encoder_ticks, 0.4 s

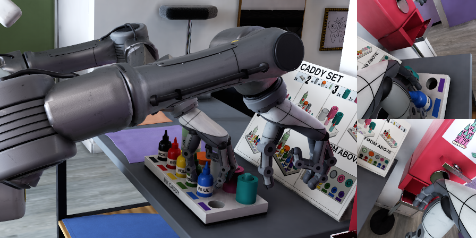R joints 58 122 -45 103 -75 66 -158, 467 -527 184, 0 0 -100, 97 -26 0, 56, tips 13 15 134, 25 86 135, 7 87 135, -11 44 71. L joints 105 18 -76 111 66 -70 78, 473 -256 67, 0 0 -100, -71 71 0, 38, tips 14 -24 134, 26 -77 135, 7 -78 135, -11 -45 67. Torso joints 486. Base. Camera -56 -1136 525, 44 85 -31, 90 -44 6
2710,3437,1532,3217,1193,2794,254,56,13,15,134,25,86,135,7,87,135,-11,44,71,3246,2250,1182,3306,2796,1249,2932,38,14,-24,134,26,-77,135,7,-78,135,-11,-45,67,486,0,0,2048

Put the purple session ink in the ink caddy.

2710,3437,1532,3217,1193,2794,254,56,13,14,134,26,87,135,7,87,135,-11,44,70,3248,2250,1184,3306,2798,1248,2931,38,14,-24,134,26,-77,135,6,-77,135,-11,-43,71,486,0,0,2048
